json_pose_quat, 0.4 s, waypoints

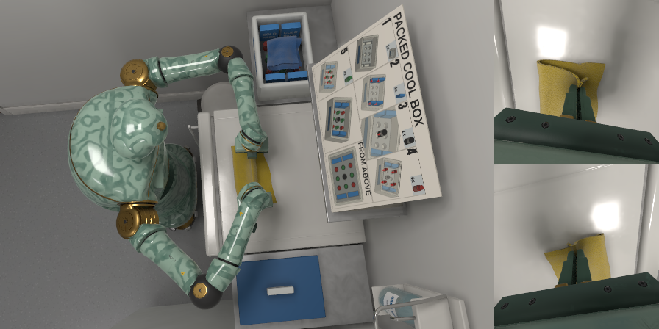R 505 -196 58, 4 0 -100, -100 -9 -4, 4. L 502 -1 45, 1 1 -100, 100 -3 1, 4. Base. Camera 470 -306 1277, 1 21 -98, 100 -5 0
{"right": {"position": [0.505, -0.196, 0.058], "rotation": [0.013, -0.737, 0.676, -0.018], "gripper": 0.004}, "left": {"position": [0.502, -0.001, 0.045], "rotation": [0.001, 0.718, 0.696, 0.007], "gripper": 0.004}, "base": [0.000, 0.000, 0.000]}

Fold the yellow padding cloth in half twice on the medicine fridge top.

{"right": {"position": [0.510, -0.181, 0.091], "rotation": [0.017, -0.729, 0.684, -0.020], "gripper": 0.000}, "left": {"position": [0.502, 0.020, 0.088], "rotation": [0.011, 0.703, 0.710, 0.021], "gripper": 0.001}}
